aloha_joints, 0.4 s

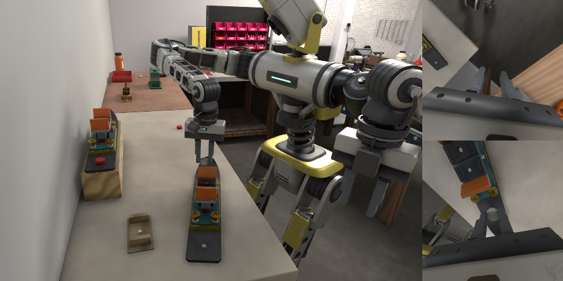R joints 99 26 -103 117 93 -79 43, 347 -54 102, 1 0 -100, 72 -69 0, 25. L joints 47 80 -23 116 95 -116 -135, 334 388 216, -1 0 -100, -21 98 0, 34. Torso joints 424. Base. Camera 786 555 514, -55 -72 -42, -81 59 3
[0.825, 1.390, -0.399, 2.023, 1.659, -2.019, -2.349, 0.31, 1.728, 0.457, -1.792, 2.040, 1.623, -1.373, 0.755, 0.22, 0.424, 0.000, 0.000, 0.000]

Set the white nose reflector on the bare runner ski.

[0.824, 1.391, -0.398, 2.025, 1.659, -2.018, -2.348, 0.31, 1.634, 0.456, -1.867, 2.062, 1.490, -1.307, 0.802, 0.00, 0.424, 0.000, 0.000, 0.000]
